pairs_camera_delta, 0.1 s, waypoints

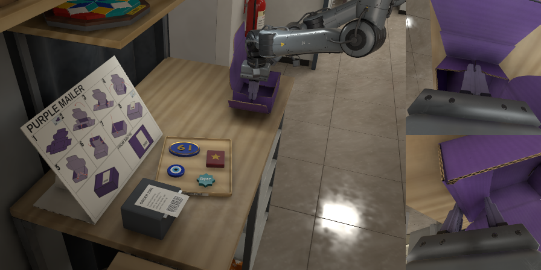R 219 -247 1570, -59 67 46, -24 39 -89, 47. L 180 -144 1419, -2 81 58, -96 -19 23, 3. Base. Camera 771, 1 -81 -58

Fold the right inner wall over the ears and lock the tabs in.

R: position x=-2 y=+14 z=+9 rotation rx=+8.0 ry=+1.5 rz=+2.3 grip=-4 | L: position x=+3 y=+8 z=+4 rotation rx=-0.1 ry=+0.4 rz=-0.3 grip=+5 | base forward=+0 left=+0 turn_left=+0.0
